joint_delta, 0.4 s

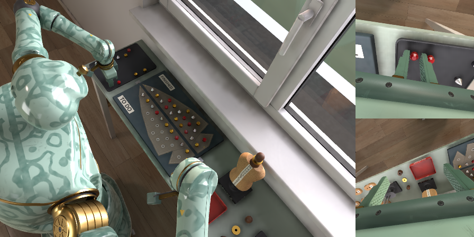R joints 147 71 -103 130 -106 130 -166, 342 -298 1094, 0 0 -100, 0 100 0, 110. L joints 101 88 -118 130 94 -83 75, 330 385 799, 0 2 -100, -9 100 2, 22. Torso joints 256. Base. Camera 202 -416 1847, 27 42 -87, 90 -44 7

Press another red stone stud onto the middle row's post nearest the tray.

L503503504504506493502478 B500500500
